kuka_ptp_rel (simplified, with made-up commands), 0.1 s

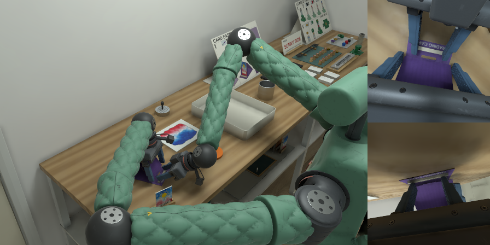R joints 116 6 -117 123 -136 71 -62, 635 199 21, 75 22 -62, -28 96 0, 51. L joints 104 51 -103 115 109 -87 78, 660 206 33, -20 -6 -98, -28 96 0, 99. Torso joints 455. Base. Camera 5 981 966, 46 -67 -58, -82 -57 1

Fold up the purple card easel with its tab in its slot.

L: PTP_REL {A1 -0.18, A2 0.05, A3 -0.07, A4 0.12, A5 -0.20, A6 0.16, A7 0.05}
L: GRIP(93.0)
